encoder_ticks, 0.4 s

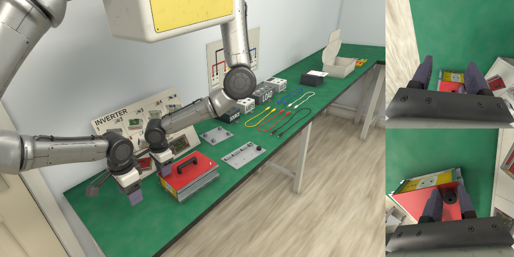R joints -24 -9 -43 80 -24 -69 145, 99 70 81, 0 0 -100, 99 -12 0, 31. L joints -13 56 -80 119 -5 -62 -7, 8 251 158, 0 -1 -100, 100 -6 0, 60. Torso joints 682. Base. Camera -550 444 694, 66 -55 -52, -68 -72 -10
1773,1949,1558,2962,1776,1260,3693,31,1905,2683,1139,3404,1997,1341,1967,60,682,0,0,2048

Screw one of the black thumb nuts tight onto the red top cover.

1841,2009,1444,2963,1853,1220,3420,29,1905,2684,1139,3404,1996,1342,1967,60,682,0,0,2048
